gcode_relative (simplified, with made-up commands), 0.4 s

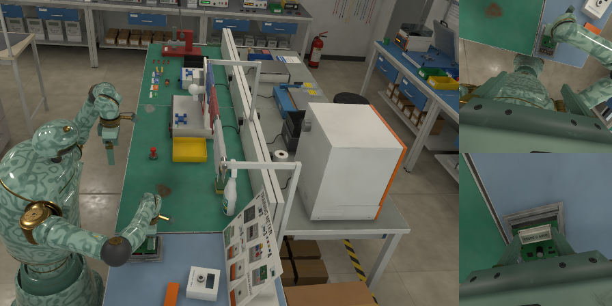R 476 -119 855, 0 1 -100, -2 -100 -1, 59. L 345 -47 1254, 0 0 -100, 0 -100 0, 110. Base. Camera 554 -1221 2107, 15 80 -58, 99 -12 9

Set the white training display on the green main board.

T1 G91 G1 X0.7 Y0.2 Z-5.1 A0.2 B-0.2 C0.0 S49.0
